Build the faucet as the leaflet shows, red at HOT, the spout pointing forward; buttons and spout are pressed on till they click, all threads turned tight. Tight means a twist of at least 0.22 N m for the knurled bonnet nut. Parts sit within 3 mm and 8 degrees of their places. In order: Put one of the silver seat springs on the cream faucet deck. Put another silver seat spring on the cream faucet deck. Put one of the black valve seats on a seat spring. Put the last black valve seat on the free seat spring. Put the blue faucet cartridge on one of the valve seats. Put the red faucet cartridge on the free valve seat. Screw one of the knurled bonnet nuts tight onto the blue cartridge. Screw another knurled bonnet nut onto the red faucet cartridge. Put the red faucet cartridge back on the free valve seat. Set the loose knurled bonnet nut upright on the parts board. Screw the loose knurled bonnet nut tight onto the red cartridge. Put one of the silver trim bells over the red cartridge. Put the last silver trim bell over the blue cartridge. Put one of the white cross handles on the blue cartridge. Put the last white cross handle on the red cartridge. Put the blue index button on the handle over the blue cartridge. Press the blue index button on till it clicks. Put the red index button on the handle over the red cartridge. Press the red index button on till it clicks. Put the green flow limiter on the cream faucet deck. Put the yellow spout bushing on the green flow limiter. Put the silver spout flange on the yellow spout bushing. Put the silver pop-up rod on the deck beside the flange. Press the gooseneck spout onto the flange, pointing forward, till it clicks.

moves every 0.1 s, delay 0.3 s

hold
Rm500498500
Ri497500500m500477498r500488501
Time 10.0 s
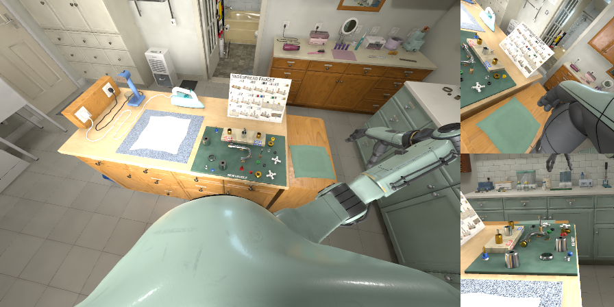C556 R639637344500600500482500598116t519487648i527625649m505626650r484626645e578613282

Ri495500500m501448482r500451492
Ri493500499m502435455r502429465
Rm502451449r503438437
Rm502478463r503470443
hold
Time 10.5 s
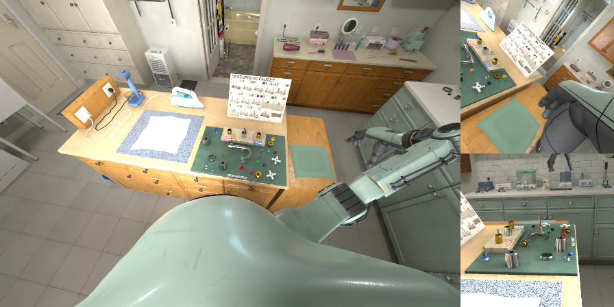C556 R639637344500600500482500598093t519487648i523624649m506574632r483578637e578613282

Rm501498492r500500491
Ri499500500m500500494r500500498
R499500500500501500500t500503501i500497500
R498501501500503500500t500507501i500494500
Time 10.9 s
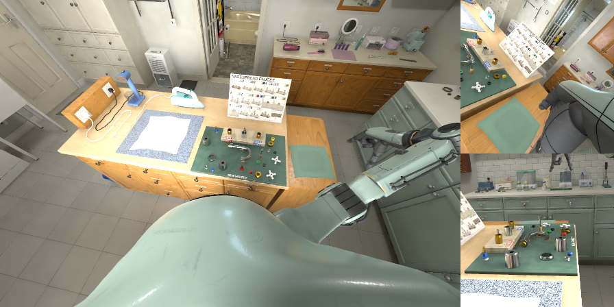C556 R639637344500600500482500598081t520487647i520621650m508552594r486548581e578613282

R494503504500506500500t500510501i500491500
R490505507500509500500t500511501i500491500
R484509510500511500500t500511500i500490500
R479512514500512500500t500511500i500489498
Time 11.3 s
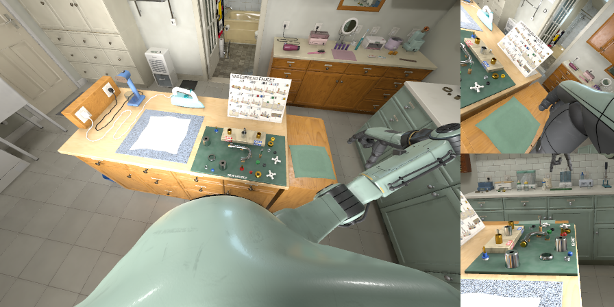C556 R638637345500600500486500599071t520494649i520614650m508553590r486548580e576615282

R475515517500513500500t500510500i500489492
R473516519500513500500t500508497i501489486
R471517519500513500500t500509491i502491483
R471518519500513500500t501510485i502491488
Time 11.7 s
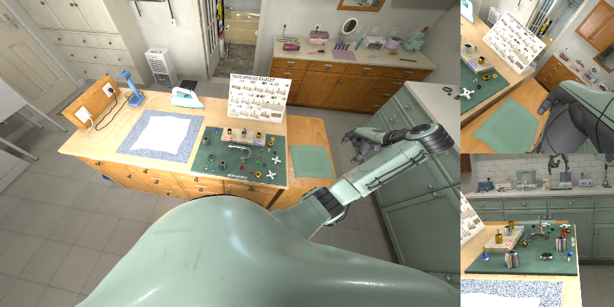C556 R629643351500600500505500600050t520507649i520599648m508553590r486548580e567626283

R471518520500512500500t502510483i502491494
R471517520500512500500t502509488i501491499
R471517520500512500500t501509494i500497500
R470517520500512500500t500508499
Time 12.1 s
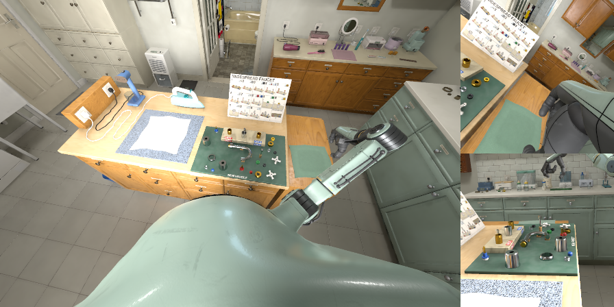C556 R616650360500600500525500597031t521520635i522587631m508553590r486548580e554637286

R470518519500512500500t500505499i501493497m500500498r500500498
R471518519500512500500t500495499i501498499m500499500r500500499
R471517520500512500500t500497499i500499500m500499500
R471517520500512499500t500501500m500500501r500500501
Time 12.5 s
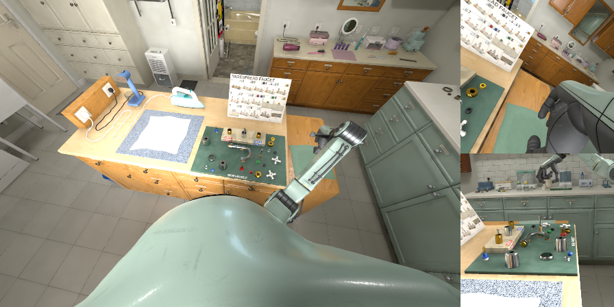C556 R603658368500600500542500591020t522529630i523582630m508553589r486548580e542644287

R471517520500512499500
R470517520500512500500t500505500
R470518519500512500500t501508497i501492497m500500499r500500499
R471518519500513500500t502515494i503484493m500500496r500500496
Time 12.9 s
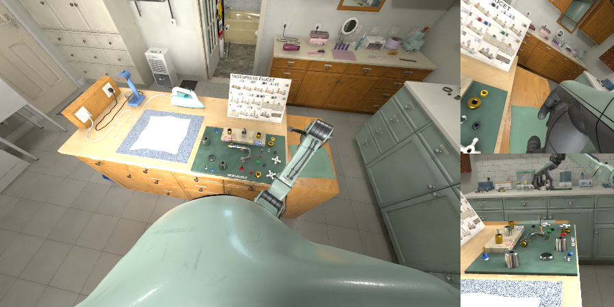C556 R591666377500600500559500581019t522529629i523581630m508552590r486548580e530648289

R471517519500513500500t500501500i500498500m500500499r501500500
R472516519500513500500t500495502i499507503m500500501r500500501
R474515518500513500500
R477514517500513500500t499496501
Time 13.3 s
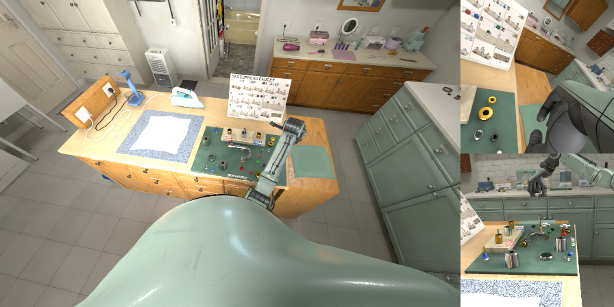C556 R578674386500600500574500568003t523540625i525570626m508552587r487548577e522650292

R481511513500511500500
R486508508500509499500
R492504505501507499500
R496502503501505500500
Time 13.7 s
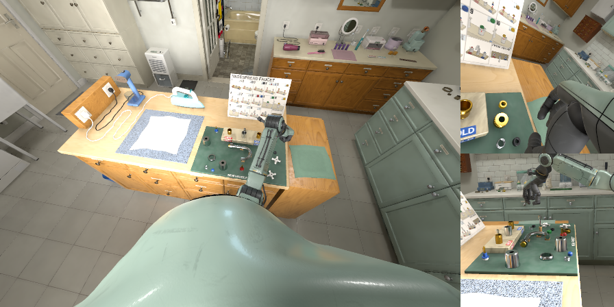C556 R567680393500600500585500552016t522532628i523581631m508552589r486548579e516649296

R499501501500503501500
hold
hold
hold
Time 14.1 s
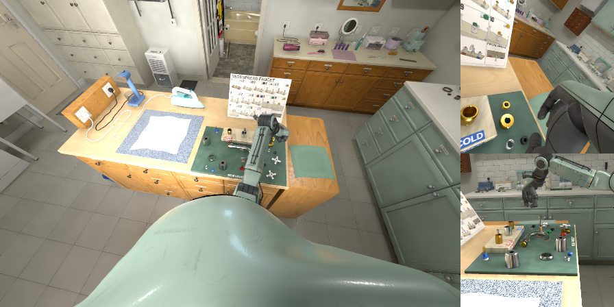C556 R565681394500600500589500545016t522532628i523581631m508552589r486548579e514648298

R499502500
R500508500e500509500
R500516500e500518500
R500523500e500522500
R500527500e499522499
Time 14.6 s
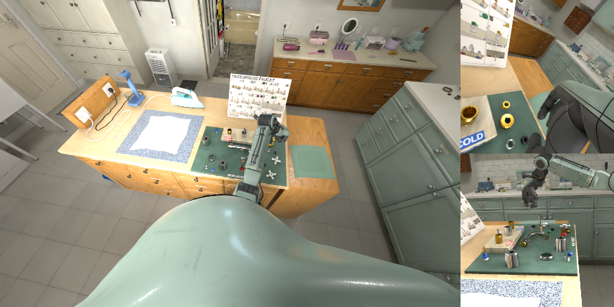C556 R565682394500600500589500545016t522532628i523581631m508552589r486548579e514649298

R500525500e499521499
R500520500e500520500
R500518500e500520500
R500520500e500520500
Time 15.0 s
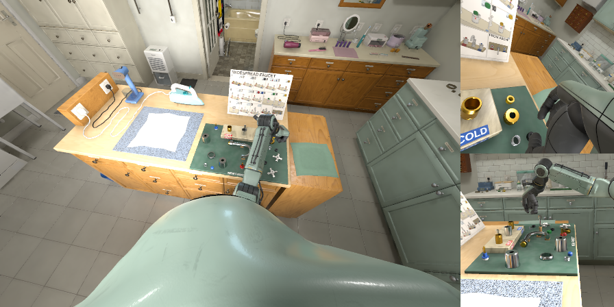C556 R565683394500600500589500545016t522532628i523581631m508552589r486548579e514649298

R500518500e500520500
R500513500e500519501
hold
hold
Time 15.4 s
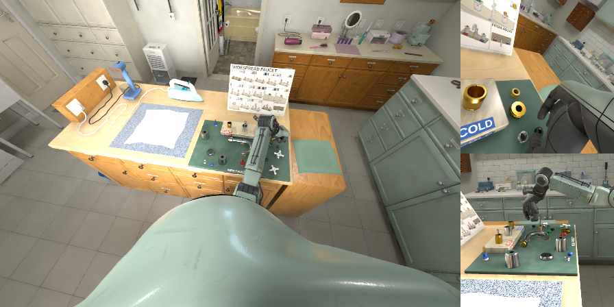C556 R565683394500600500589500545016t522532628i523581631m508552589r486548579e514649298

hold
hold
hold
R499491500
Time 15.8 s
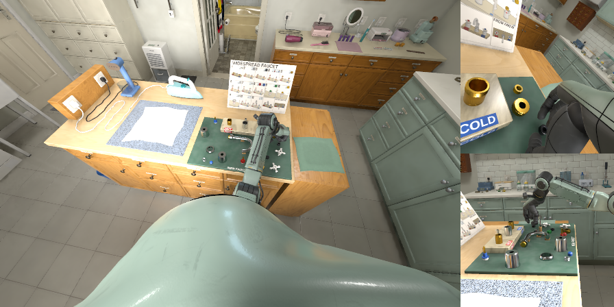C556 R565681394500600500589500545016t522532628i523581631m508552589r486548579e514648298

R499482500500499500500
R499481500500495500500
R499486499500490500500
R498488498500485500500
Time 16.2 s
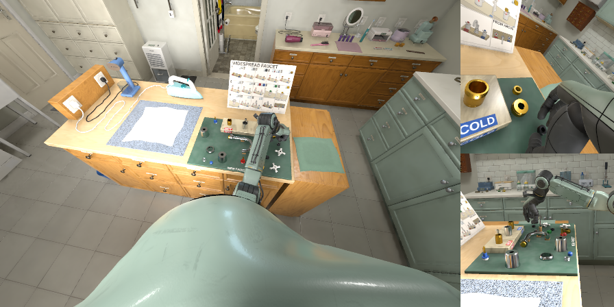C556 R565677394500600500589500545016t522532628i523581631m508552589r486548579e514647299

R496487498500483500500
R495487498500482500500
R494488498500481500500
R493489498500481500500
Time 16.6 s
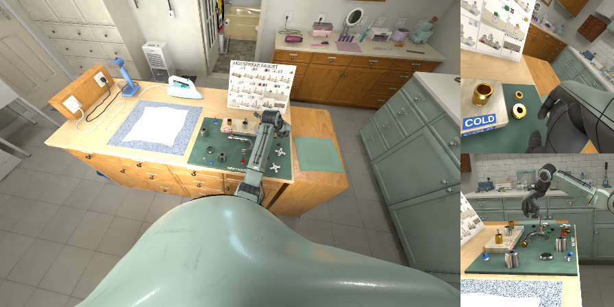C556 R564671394500600500578500563016t522532628i523581631m508552589r486548579e516648297

R494490498500481500500
R493492498500481501500
R493493497499482501500
R494493498500482500500
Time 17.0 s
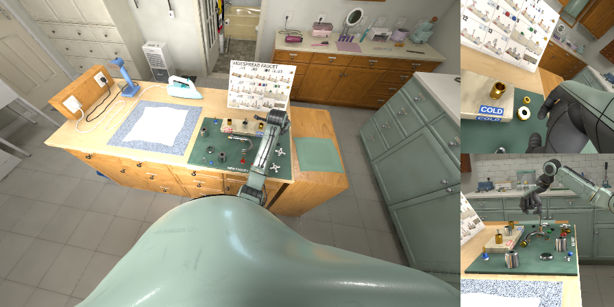C556 R561666393501600500556499583016t522532628i523581631m508552589r486548579e518649295

R493494498500481500500
R493495497500481501500
R493496498500482501500
R494497498500482500500
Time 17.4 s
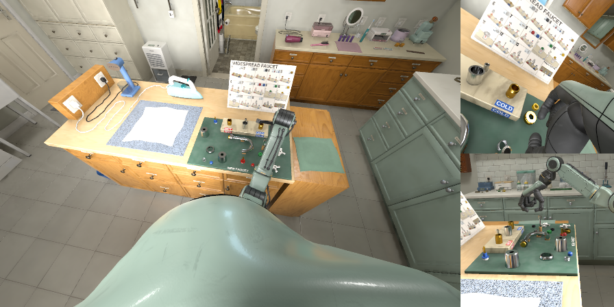C556 R558663392501600500530500595016t522532628i523581631m508552589r486548579e521649294

R494499498500481500500
R493501498500481501500
R494503498500482501500
R494506498500482501500
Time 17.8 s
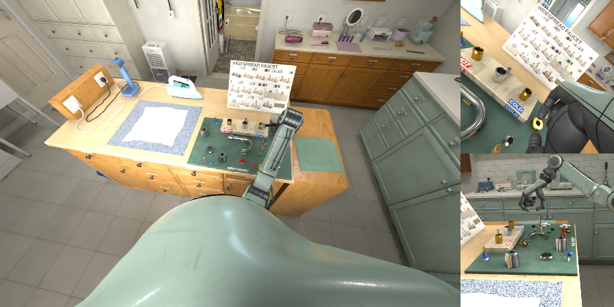C556 R555662391501600500502500600016t522532628i523581631m508552589r486548579e524647295

R494509498500481500500
R495514498500481500500
R496520499499483501500
R498530499499488501500
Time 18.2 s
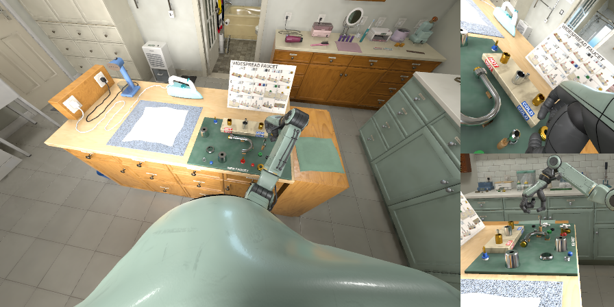C556 R552664390501600500473500596016t522532628i523581631m508552589r486548579e526646296

R499536500500494500500
R499531499
R499521499
R500511500
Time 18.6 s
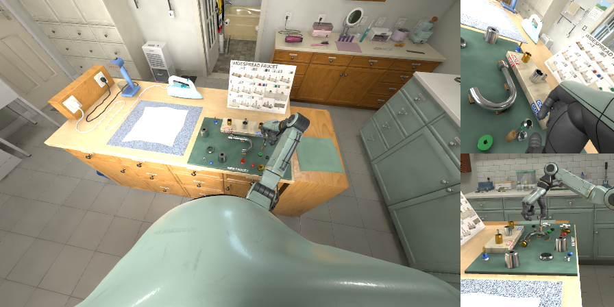C556 R551677390500600499455501589016t522532628i523581631m508552589r486548579e527646295

R500505500
R500502500
hold
hold
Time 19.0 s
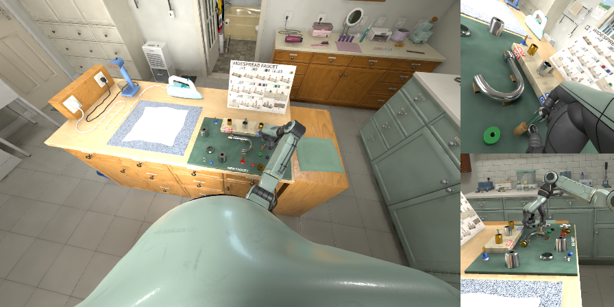C556 R551683390500600500455500590016t522532628i523581631m508552589r486548579e526647294

R500506500
R500512501
R500513501
R500510500
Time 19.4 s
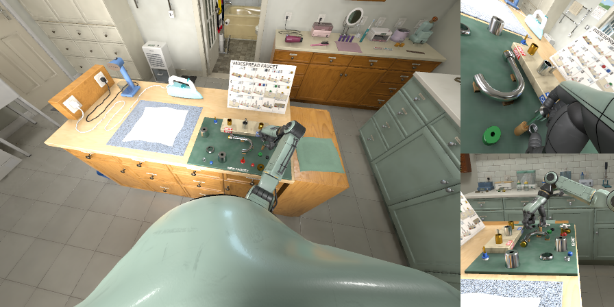C556 R551684390500600500455500590016t522532628i523581631m508552589r486548579e526647293

hold
R500503499500499500500
hold
hold
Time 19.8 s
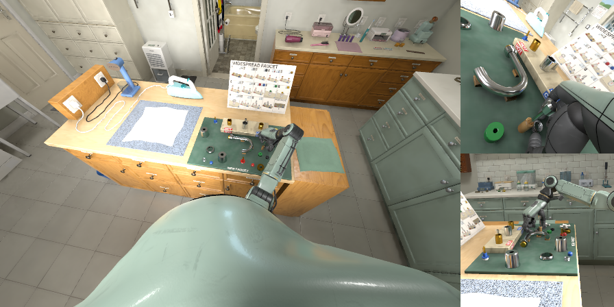C556 R551688390500600500456500590016t522532628i523581630m508552589r486548579e526648293

R499500499t501501500i500499501
R499497499t500504500i500496501
R500497500
Rt500504500i501495500
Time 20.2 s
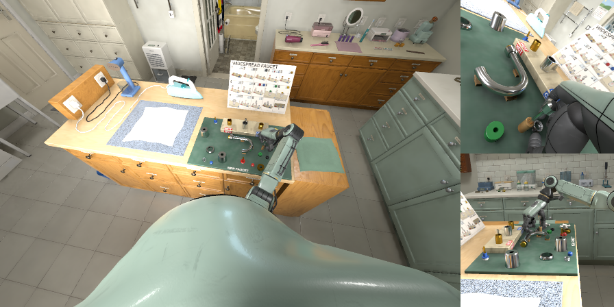C556 R551688390500600500455500589016t522532628i523581630m508552589r486548579e526648293

Ri501495500
Ri500495500
Rt500502500i500495500
Rt500502500i500495500
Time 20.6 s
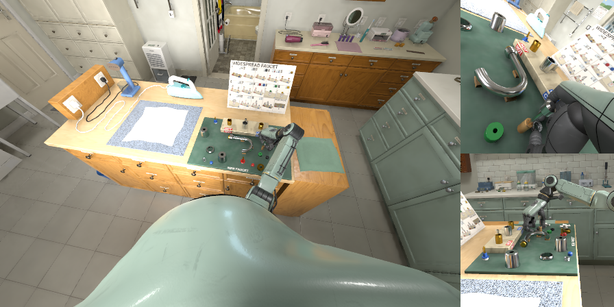C556 R551687390500600500455500589009t522536628i524576631m508552589r486548579e526648293

Rt500499500i500499499
Rt500501499i500498498m500500499r500500499
Rt501502499i501497498m500500496r500500496
R500499500t501504499
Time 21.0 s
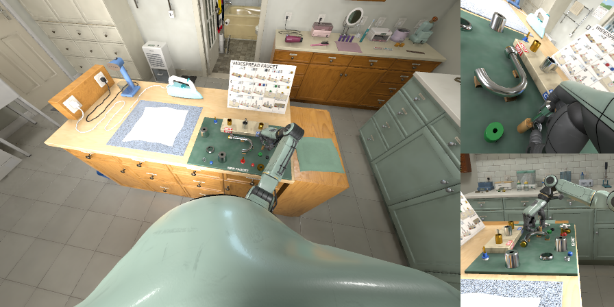C556 R551687390500600500455500589006t522537629i524572631m508552589r486548579e526648293

R499491502m500500496r500500496
R499481506t500504499i500497499m500500496r500500497
R498473516m500500496r500500497
R497468526i500496499m500500496r500501497
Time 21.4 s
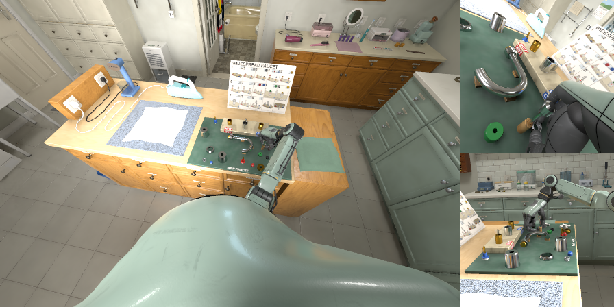C556 R551685390500600500455500589006t523537628i525571630m508552585r486548575e526647294

R495470536
R495475543m500501497r500501497
R495482543
R495488539
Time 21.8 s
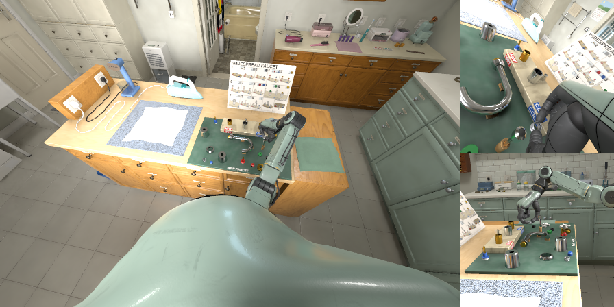C556 R550673401500600500455500589006t522537629i524571631m508552580r486549572e529639304

R496497529m500500499r500501499
R497502518
R499504508
R501504502
